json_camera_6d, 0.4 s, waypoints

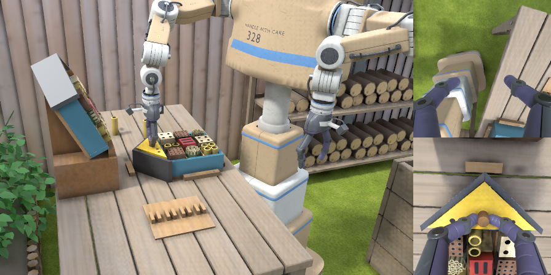R -189 14 1350, -5 90 44, -35 -42 83, 12, tips 0 -13 145, 0 15 146. L 297 62 1102, -4 90 44, -80 24 -55, 68, tips 0 42 146, 0 -42 146. Base. Camera 715, 4 -90 -44
{"right": {"position": [-0.189, 0.014, 1.350], "rotation": [-0.935, 0.112, -0.336, -0.351, -0.425, 0.834], "gripper": 0.012, "thumb": [0.000, -0.013, 0.145], "index": [0.000, 0.015, 0.146]}, "left": {"position": [0.297, 0.062, 1.102], "rotation": [0.601, 0.378, -0.705, -0.798, 0.236, -0.554], "gripper": 0.068, "thumb": [0.000, 0.042, 0.146], "index": [0.000, -0.042, 0.146]}, "base": [0.000, 0.000, 0.000]}

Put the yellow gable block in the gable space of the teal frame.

{"right": {"position": [-0.189, 0.030, 1.358], "rotation": [-0.935, 0.113, -0.336, -0.351, -0.426, 0.834], "gripper": 0.000, "thumb": [0.000, 0.006, 0.135], "index": [0.000, -0.014, 0.130]}, "left": {"position": [0.297, 0.062, 1.102], "rotation": [0.600, 0.378, -0.705, -0.799, 0.236, -0.554], "gripper": 0.068, "thumb": [0.000, 0.043, 0.146], "index": [0.000, -0.042, 0.146]}, "base": [0.000, 0.000, 0.000]}
